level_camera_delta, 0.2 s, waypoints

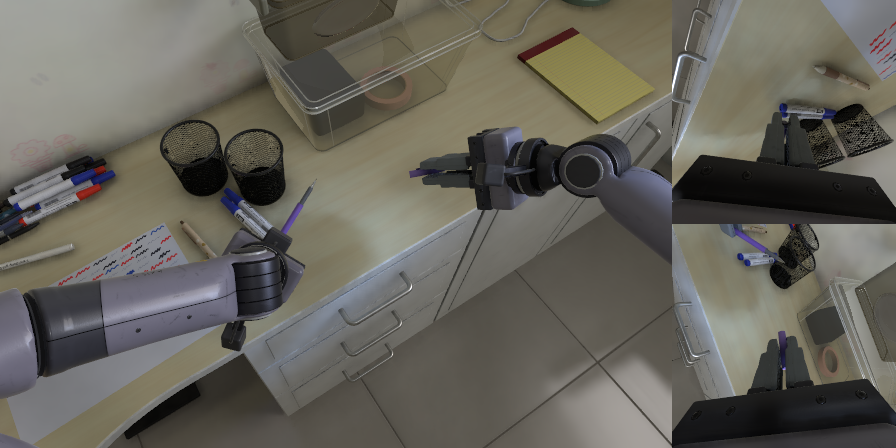R 122 558 408, -72 57 40, -19 -71 67, 11. L -111 627 316, -6 82 57, -84 -35 41, 8. Camera 687, -2 86 50, 100 3 0

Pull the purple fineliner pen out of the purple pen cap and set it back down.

R509513511483522512489 L481500495489473490492
